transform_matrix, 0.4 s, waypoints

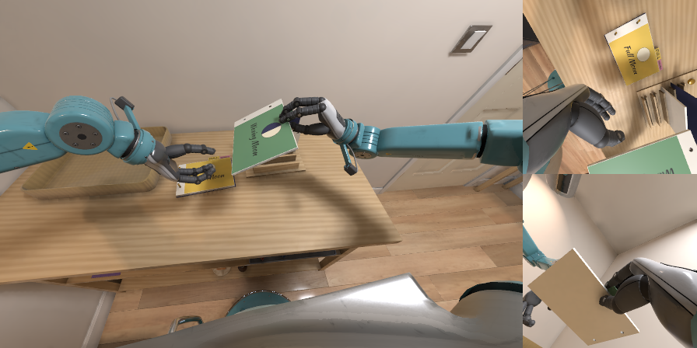R 473 -138 306, 29 94 -20, 4 19 98, 0, tips 16 39 124, 22 54 125, 4 54 126. L 459 54 229, 29 -91 -31, 17 -27 95, 34, tips 15 -23 125, 21 -71 125, 4 -71 125. Base. Head -11 52. Camera 145 -15 547, 61 -12 -79, -20 -98 0
right matrix: -0.957 0.037 0.286 0.473 0.288 0.193 0.938 -0.138 -0.021 0.980 -0.196 0.306; gripper: 0.000; thumb: 0.016 0.039 0.124; index: 0.022 0.054 0.125; middle: 0.004 0.054 0.126
left matrix: 0.942 0.174 0.288 0.459 0.327 -0.271 -0.905 0.054 -0.080 0.947 -0.312 0.229; gripper: 0.034; thumb: 0.015 -0.023 0.125; index: 0.021 -0.071 0.125; middle: 0.004 -0.071 0.125
base: 0.000 0.000 0.000
head: -0.200 0.903

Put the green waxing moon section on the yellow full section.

right matrix: -0.991 0.006 0.132 0.464 0.131 -0.049 0.990 -0.134 0.012 0.999 0.048 0.297; thumb: 0.018 0.059 0.116; index: 0.020 0.041 0.119; middle: 0.004 0.045 0.122
left matrix: 0.997 0.016 0.072 0.451 0.073 -0.256 -0.964 0.040 0.003 0.967 -0.257 0.262; index: 0.022 -0.072 0.126
